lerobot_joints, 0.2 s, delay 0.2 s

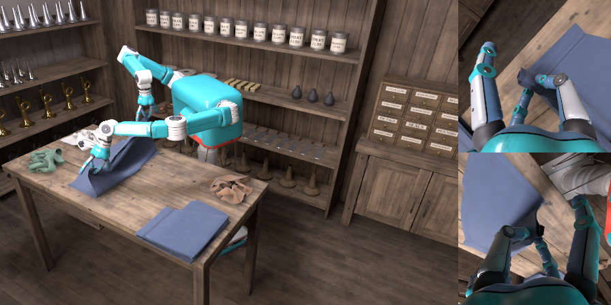R joints 121 44 -84 110 121 -80 -26, 345 -51 1032, 0 0 -100, -40 91 0, 0, tips 0 -12 122, 75 0 122, 0 2 123, -76 0 121. L joints 93 31 -78 54 -101 68 -22, 697 147 924, 44 -2 -90, 36 -91 19, 1, tips 0 11 122, 75 0 122, 0 -3 125, -82 0 118. Torso joints 369. Base. Camera 965 1515 1774, -52 -69 -50, -81 58 3
{"right_j1.pos": 121.2, "right_j2.pos": 43.7, "right_j3.pos": -84.4, "right_j4.pos": 110.5, "right_j5.pos": 120.7, "right_j6.pos": -80.3, "right_j7.pos": -25.6, "right_grip.pos": 0, "right_thumb_x.pos": 0.0, "right_thumb_y.pos": -12.1, "right_thumb_z.pos": 121.9, "right_index_x.pos": 74.9, "right_index_y.pos": 0.0, "right_index_z.pos": 121.9, "right_middle_x.pos": 0.0, "right_middle_y.pos": 1.6, "right_middle_z.pos": 122.6, "right_ring_x.pos": -75.6, "right_ring_y.pos": 0.0, "right_ring_z.pos": 121.5, "left_j1.pos": 92.9, "left_j2.pos": 31.4, "left_j3.pos": -78.3, "left_j4.pos": 53.7, "left_j5.pos": -101.4, "left_j6.pos": 67.9, "left_j7.pos": -21.7, "left_grip.pos": 1, "left_thumb_x.pos": 0.0, "left_thumb_y.pos": 10.7, "left_thumb_z.pos": 121.6, "left_index_x.pos": 75.5, "left_index_y.pos": 0.0, "left_index_z.pos": 122.0, "left_middle_x.pos": 0.0, "left_middle_y.pos": -3.4, "left_middle_z.pos": 125.1, "left_ring_x.pos": -81.6, "left_ring_y.pos": 0.0, "left_ring_z.pos": 118.5, "t1.pos": 368.7, "forward.pos": 0.0, "left.pos": 0.0, "turn_left.pos": 0.0}

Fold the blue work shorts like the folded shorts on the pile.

{"right_j1.pos": 121.1, "right_j2.pos": 40.8, "right_j3.pos": -83.8, "right_j4.pos": 108.0, "right_j5.pos": 120.4, "right_j6.pos": -81.0, "right_j7.pos": -27.7, "right_grip.pos": 0, "right_thumb_x.pos": 0.0, "right_thumb_y.pos": 11.5, "right_thumb_z.pos": 105.3, "right_index_x.pos": 75.0, "right_index_y.pos": 0.0, "right_index_z.pos": 121.8, "right_middle_x.pos": 0.0, "right_middle_y.pos": -30.4, "right_middle_z.pos": 90.6, "right_ring_x.pos": -75.3, "right_ring_y.pos": 0.0, "right_ring_z.pos": 121.6, "left_j1.pos": 91.6, "left_j2.pos": 37.5, "left_j3.pos": -78.9, "left_j4.pos": 60.9, "left_j5.pos": -103.0, "left_j6.pos": 67.8, "left_j7.pos": -17.4, "left_grip.pos": 0, "left_thumb_x.pos": 0.0, "left_thumb_y.pos": -13.5, "left_thumb_z.pos": 104.4, "left_index_x.pos": 75.8, "left_index_y.pos": 0.0, "left_index_z.pos": 121.8, "left_middle_x.pos": 0.0, "left_middle_y.pos": 34.6, "left_middle_z.pos": 88.4, "left_ring_x.pos": -76.5, "left_ring_y.pos": 0.0, "left_ring_z.pos": 121.1, "t1.pos": 368.7, "forward.pos": 0.4, "left.pos": 3.2, "turn_left.pos": -3.0}
